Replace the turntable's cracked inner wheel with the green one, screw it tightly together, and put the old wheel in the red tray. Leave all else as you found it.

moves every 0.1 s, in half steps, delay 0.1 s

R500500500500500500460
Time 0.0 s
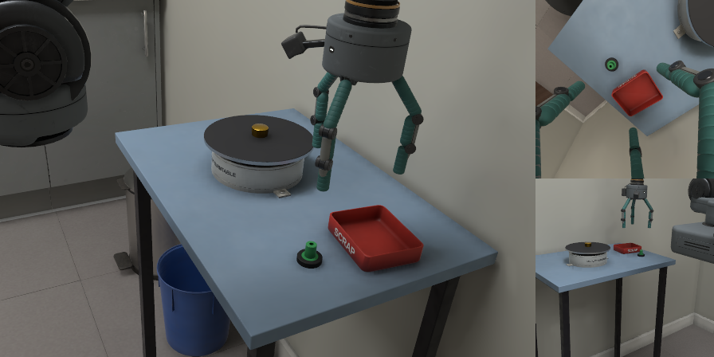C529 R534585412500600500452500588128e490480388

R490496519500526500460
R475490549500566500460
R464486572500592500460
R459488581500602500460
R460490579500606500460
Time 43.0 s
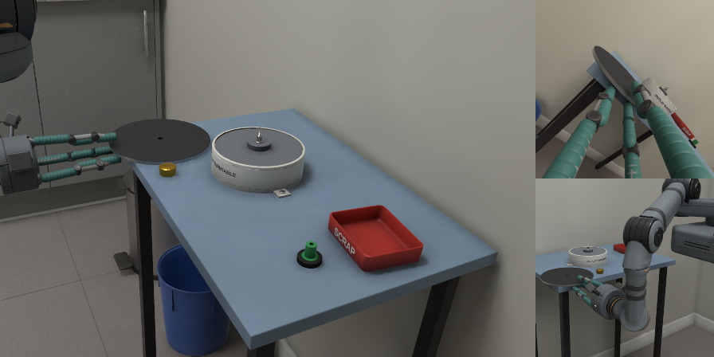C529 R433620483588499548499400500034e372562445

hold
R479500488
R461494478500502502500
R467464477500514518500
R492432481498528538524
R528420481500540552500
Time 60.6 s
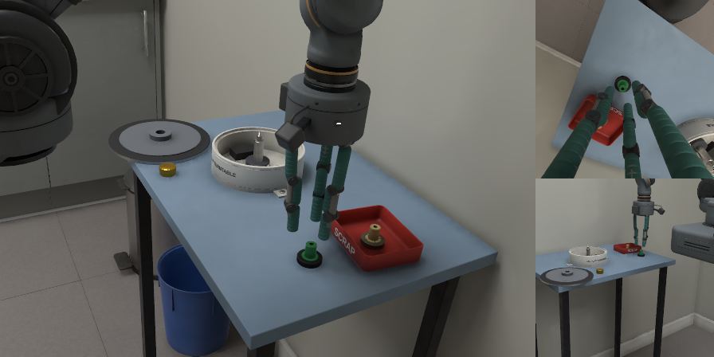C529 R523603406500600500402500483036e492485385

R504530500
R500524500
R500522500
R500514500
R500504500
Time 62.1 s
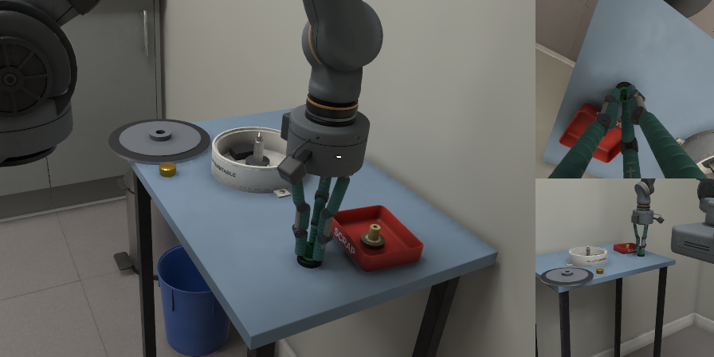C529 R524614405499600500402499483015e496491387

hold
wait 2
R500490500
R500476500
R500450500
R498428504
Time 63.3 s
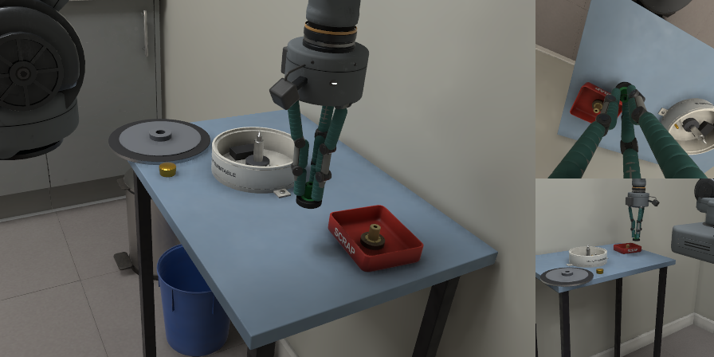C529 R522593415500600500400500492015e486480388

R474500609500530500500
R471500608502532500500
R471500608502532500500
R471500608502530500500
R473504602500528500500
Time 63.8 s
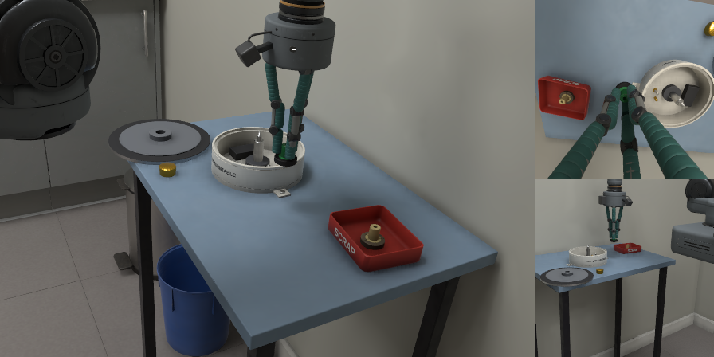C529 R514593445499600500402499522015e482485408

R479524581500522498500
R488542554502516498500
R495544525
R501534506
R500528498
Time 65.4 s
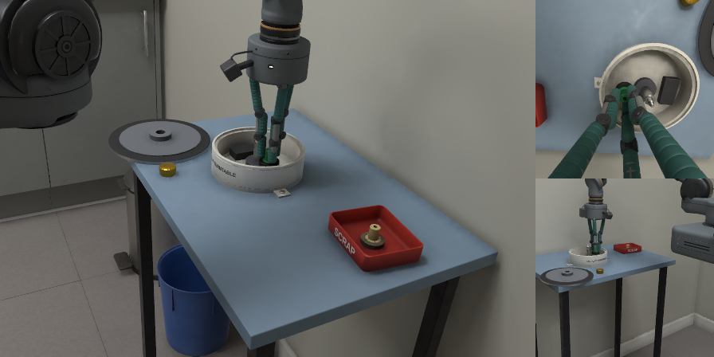C529 R509606463500600500402500520015e482496424

R500502500500462500500
R500502500500462500500
R500502500500460500500
R500504500500460500500
R500502500500462500500
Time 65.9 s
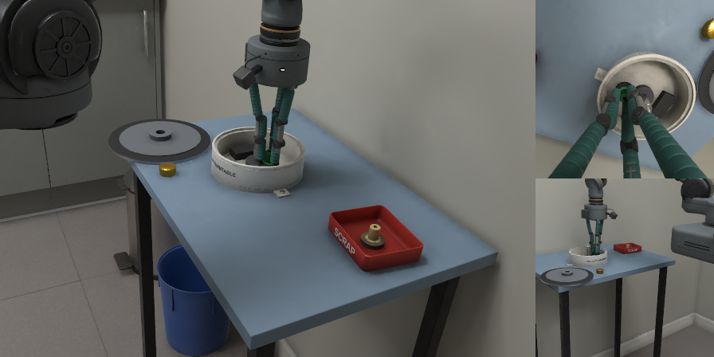C529 R509607463500600500401500488014e482497424

R500504500500472500500
R500506500500486500500
R500510500
R500510500
R500510500
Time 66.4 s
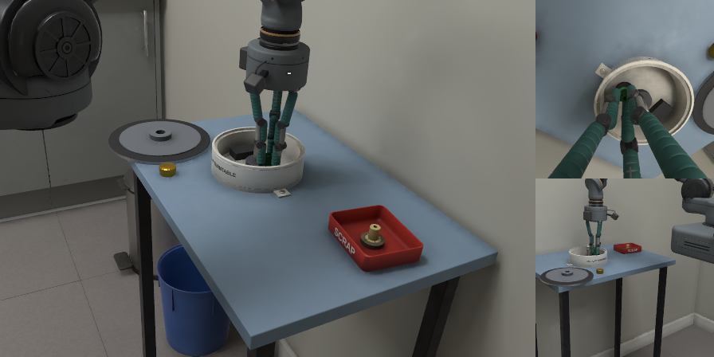C529 R509608463500600500406500467014e483498425

R500510500
R500510500
R500508500
R500506500
hold
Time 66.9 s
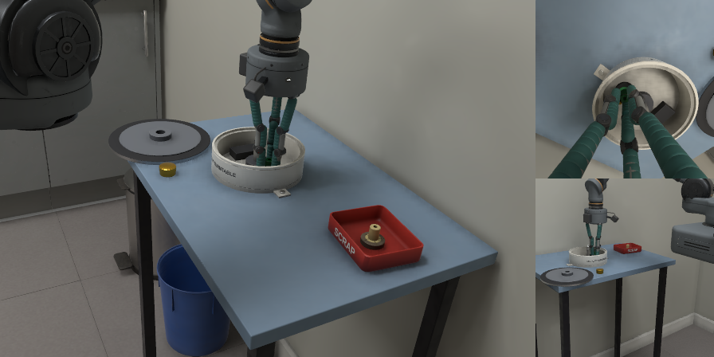C529 R509611463500600500406500467014e483499425

hold
R500500500500500500511
hold
hold
hold
hold
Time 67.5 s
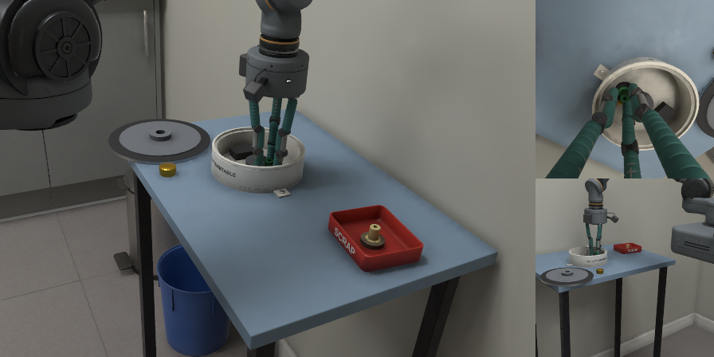C529 R509611463500600500406500467026e483499426

hold
R500480500
R500460500
R500448500
R496446500500500500532
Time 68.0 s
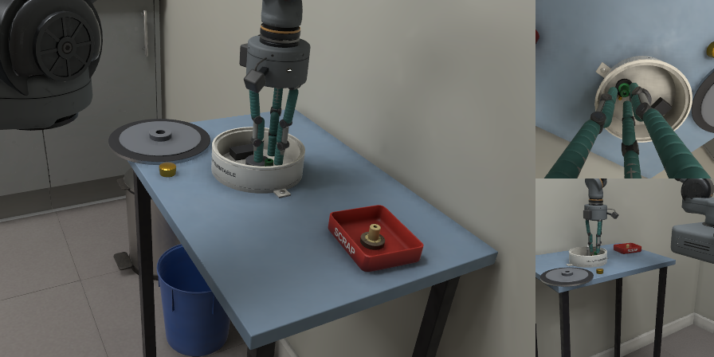C529 R509605463500600500405500467026e482497424

R479442512
R455442527
R425462546
R400488561
R389502568e442506542
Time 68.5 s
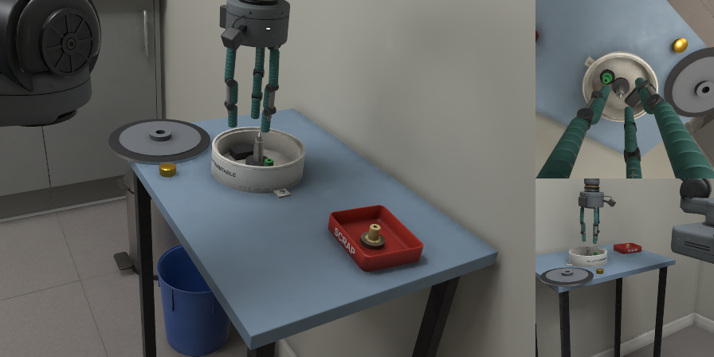C529 R497593470500600500405500467055e474489424

R389502566e440504543
R390500564e440506545
R391502566
R394514566
R406528559
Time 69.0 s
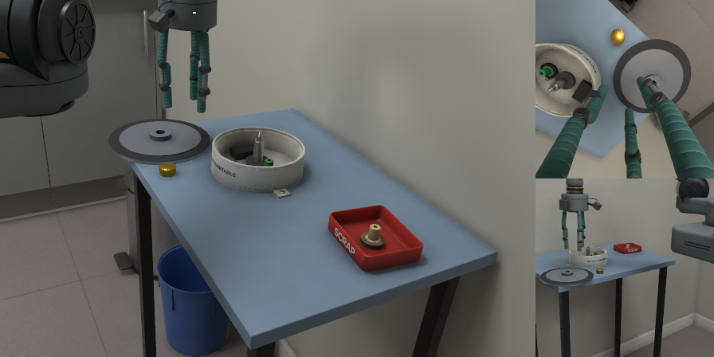C529 R467593488500600500405500468058e458490436

R436548539
R468560520
R490542505
R500516500
hold
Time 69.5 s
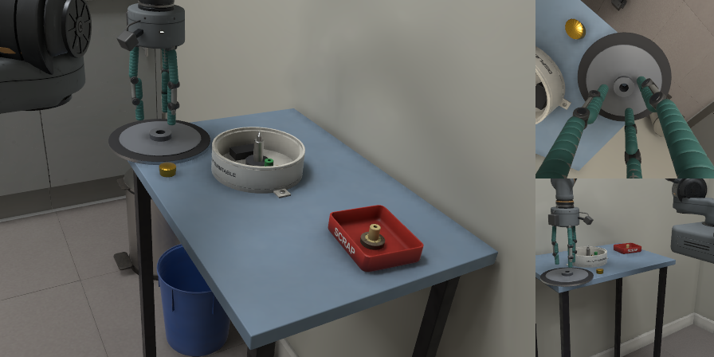C529 R455604495500600500405500467058e449498446

hold
hold
hold
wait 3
R502520502
R504542502
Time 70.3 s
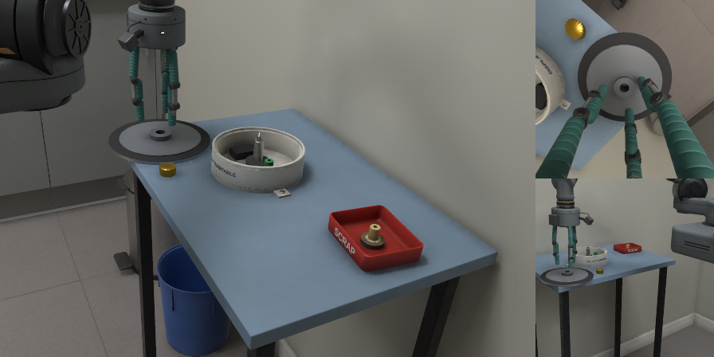C529 R455604495500600500405500467058e450497446

R502544500
R500534500
R500518500
hold
hold
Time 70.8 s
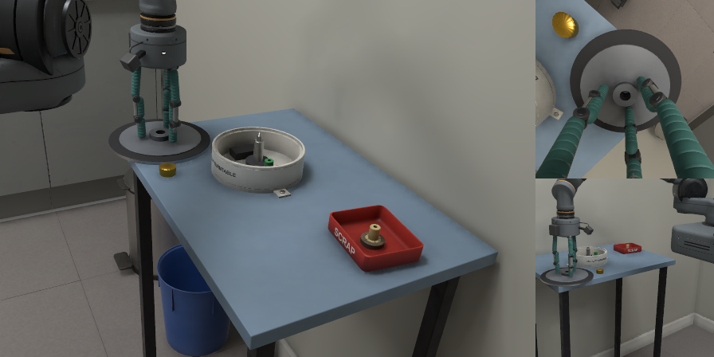C529 R455613495500600500405500467058e450503449

R500500500500500500477
hold
hold
hold
hold
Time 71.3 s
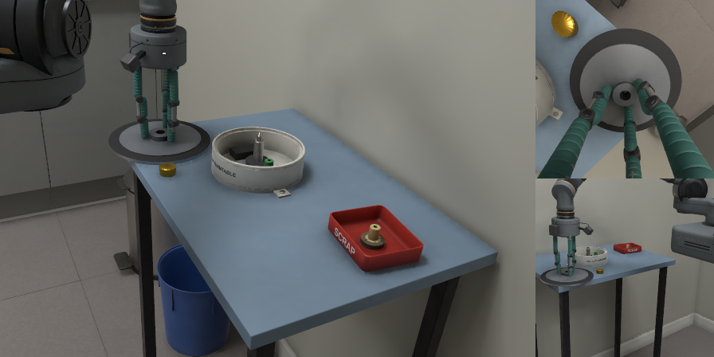C529 R455613495500600500405500467043e450503449

hold
hold
R500500500500500500490
hold
hold
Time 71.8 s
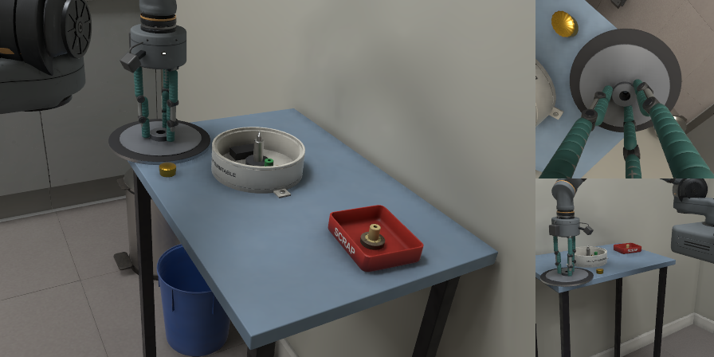C529 R455613495500600500405500467042e450503449

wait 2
R500490500
R500476500
R500450500
R502428498
R513414493
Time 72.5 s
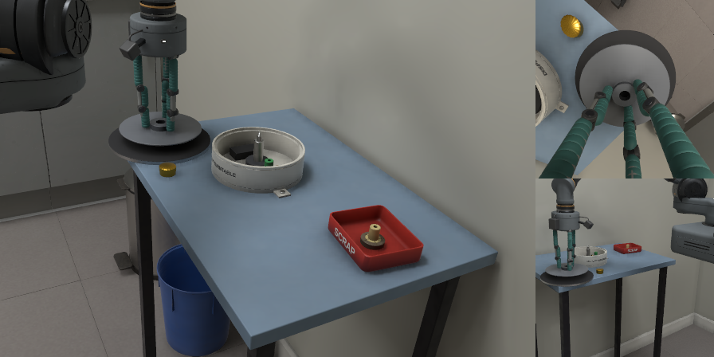C529 R455606495500600500405500467042e450500447

R531414485
R557440472
R580470461
R596490453
R598498453
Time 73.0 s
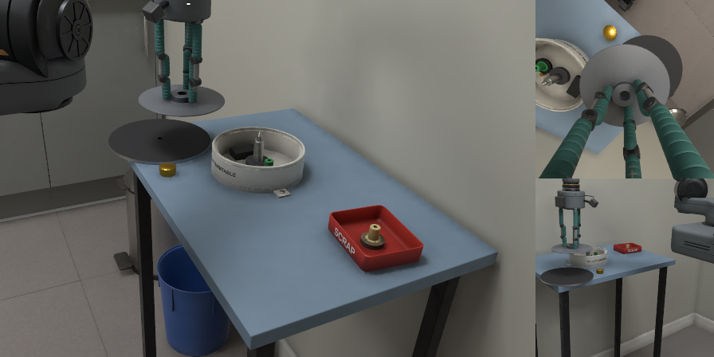C529 R469590489500600500405500467042e456490438

R596500455
R594500456
R594498456
R592502456500500498500
R573516464
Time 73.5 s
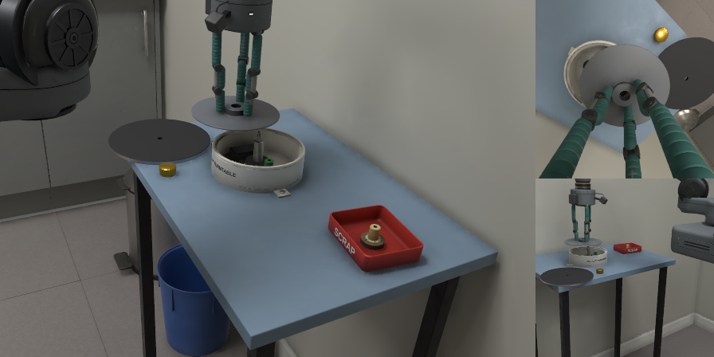C529 R495590477499600500405499467042e470490430

R548532477
R523542491
R508540497
R500524500
hold
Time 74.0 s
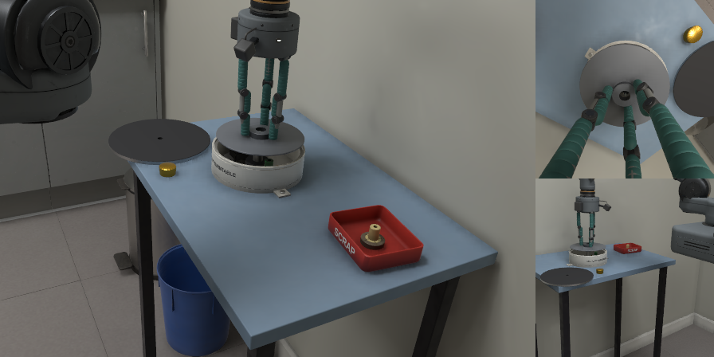C529 R504599472500600500406500467042e478495428

hold
hold
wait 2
R500502500
R500506500
R500510500
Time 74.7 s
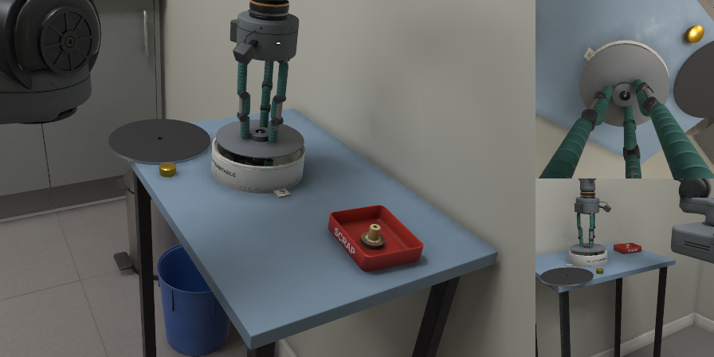C529 R504599472500600500406500467042e478495429

R498512500
R498512500
R500512500
R500510500
R500510500
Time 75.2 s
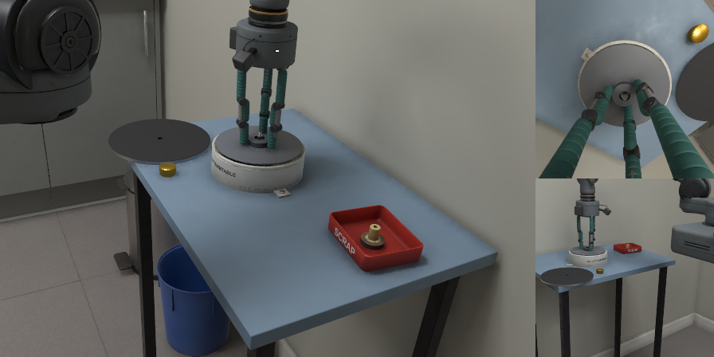C529 R504603472500600500405500467042e478497429

R500510500
hold
hold
R500502500500500500514
hold
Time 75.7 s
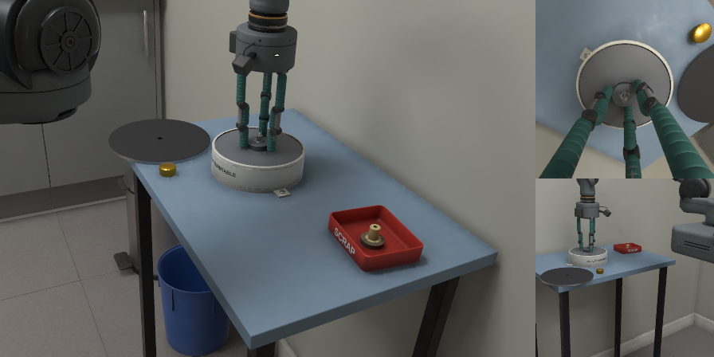C529 R504604472500600500406500467042e478497430

hold
hold
hold
hold
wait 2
R500476500
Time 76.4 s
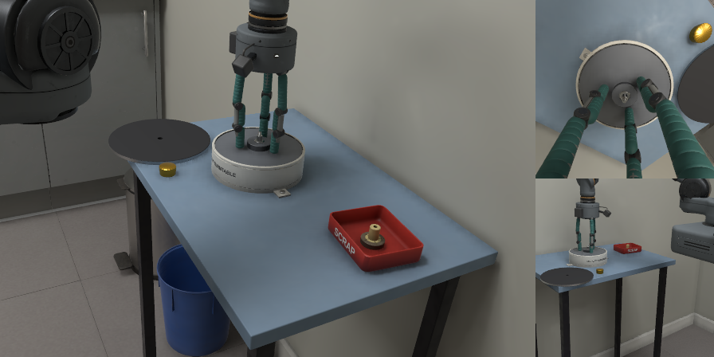C529 R504604472500600500406500467056e478498430

R494454499498496500478
R460456500486472502500
R424470500474446505500
R408478504466432504500
R412482502464430502500
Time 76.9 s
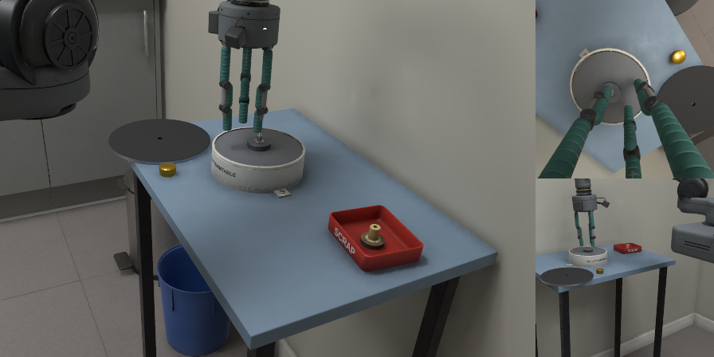C529 R494595472500599488417493444041e473494432

R415488499464430500500
R417492499464432500500
R420496501464432498500
R424500502463432494500
R428504502465432492500
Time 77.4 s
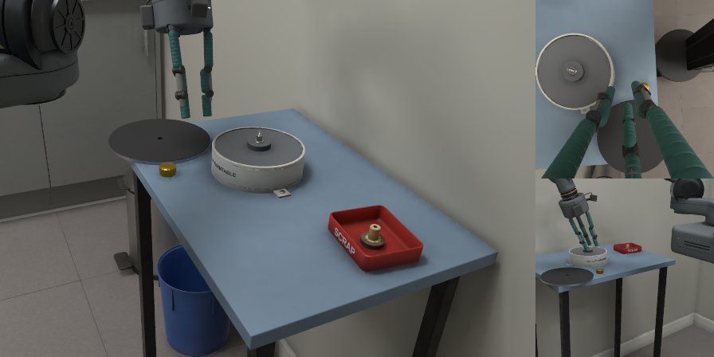C529 R472592472518591461466469411034e452496448

R432506503465432492500
R434510503464434488500
R436514505464434486500
R438518505464434484500
R440520504466436482500
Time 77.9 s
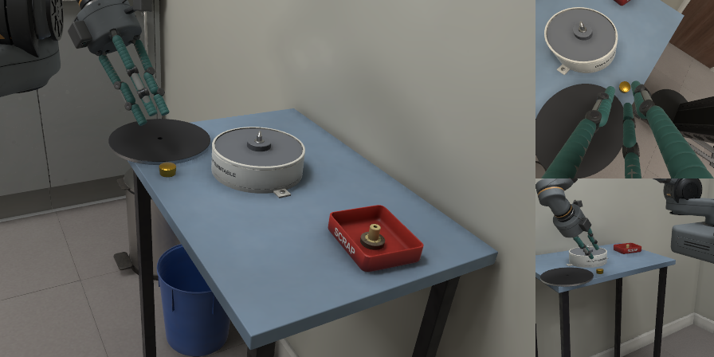C529 R454595473554572457517440421034e424503459

R440524504467436477500e384552507
R442526506469436475500
R443528508471436473500
R441528510473436471500
R443530510474438467500
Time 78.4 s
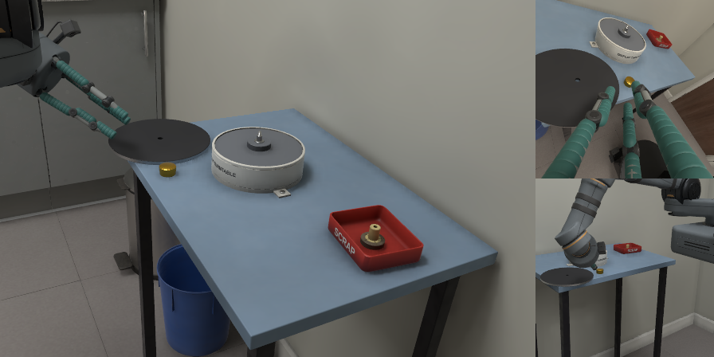C529 R440601474585548479536417457034e393517461

R449534510476440462500
R457540511480440460500
R465544514482440460500
R479548512486442459500
R489550511492450461500
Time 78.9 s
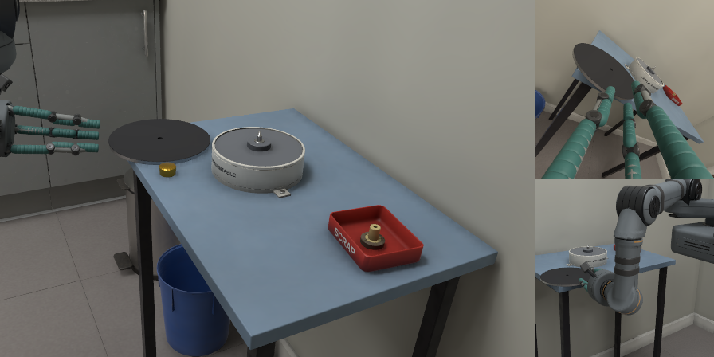C529 R426612478595511531513401495034e364542451

R497534506495468476500
hold
hold
hold
R513510509
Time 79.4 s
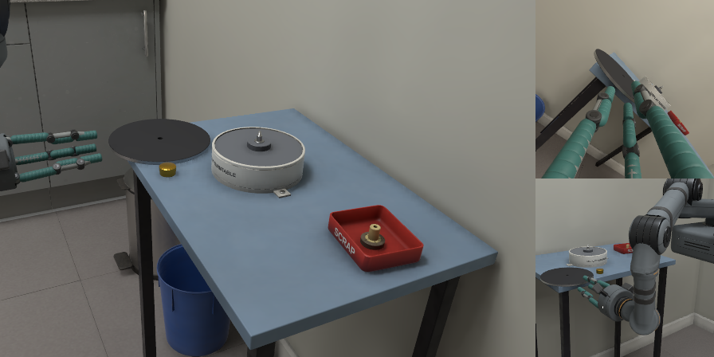C529 R425618479587498549498400499034e360560444

R526516515
R530512515
R525506511
R521502510
R519500510
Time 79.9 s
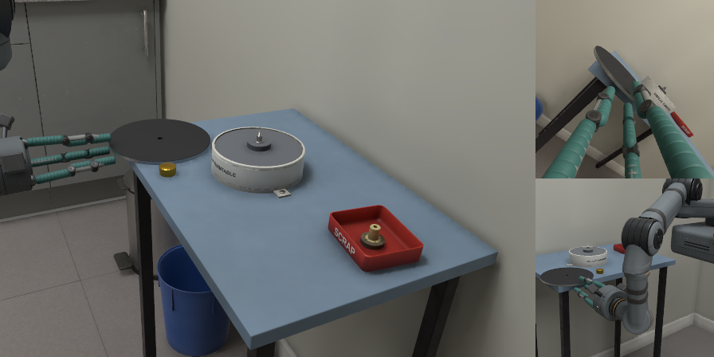C529 R431620482588498548499400499034e365562447

R513500507
R504500504
hold
R498500500500500500465
R500500500
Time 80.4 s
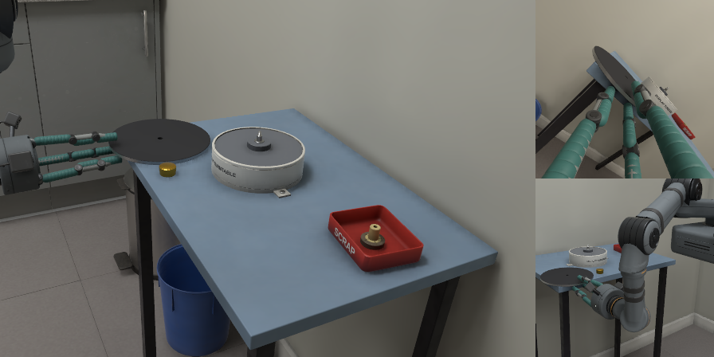C529 R433620483588499548499400499034e368562449

hold
hold
hold
hold
hold
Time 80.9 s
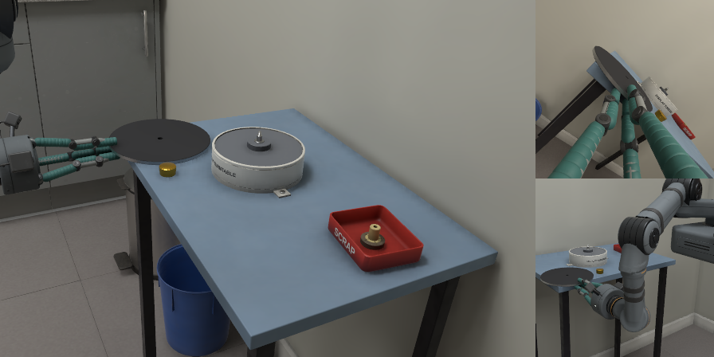C529 R433620483588499548499400499015e368562449

hold
hold
hold
R500490500
R500476500
R500450498
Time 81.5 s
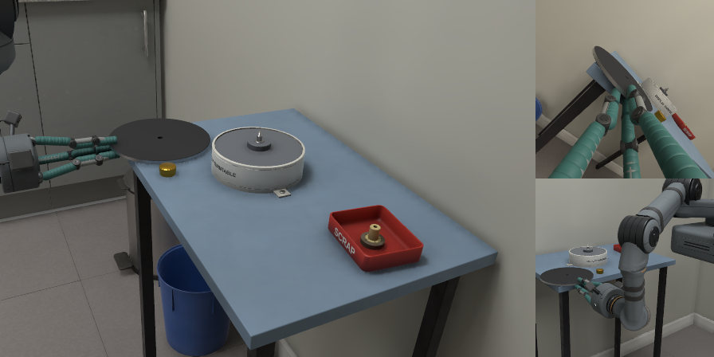C529 R433619484588500548500400500015e368561449

R500426498
R504412498
R513410495502504496500
R540428484502510496500
R571452472504514496500
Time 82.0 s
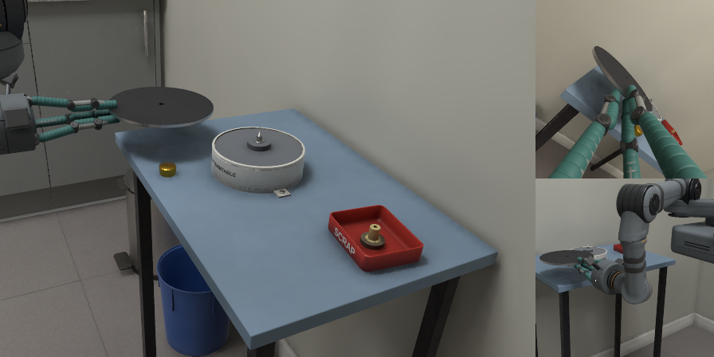C529 R435599483588501547501400501015e367541450

R593478466504516496500e566494515
R599494463502516496500
R600500461500516498500
R600500461500516498500
R600498461502518498500
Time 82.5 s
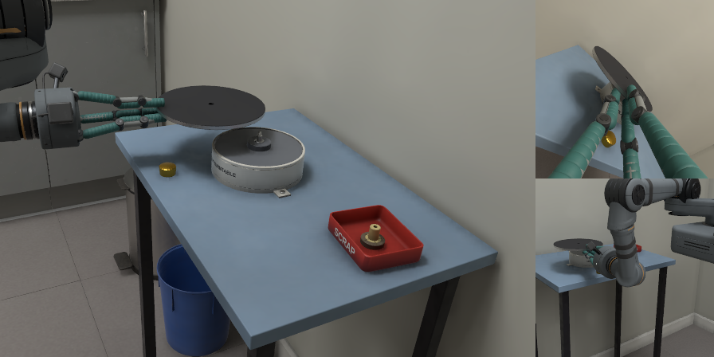C529 R461595474594500535500400500015e383537455

R596500461502518498500
R573516472500512498500
R542528483500506498500
R517522492
hold
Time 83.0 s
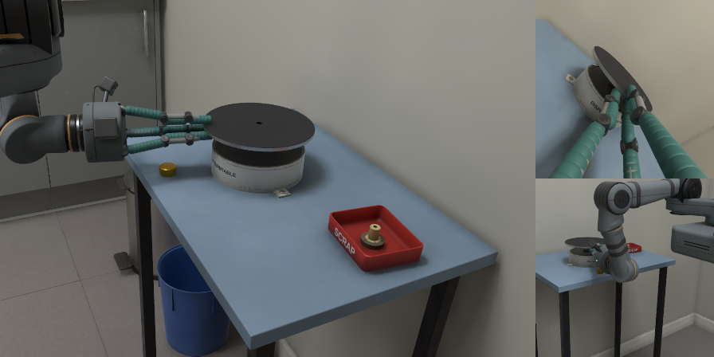C529 R480599466597499524499400500015e402541461

hold
hold
hold
R498498500502500496500
R496498500
hold
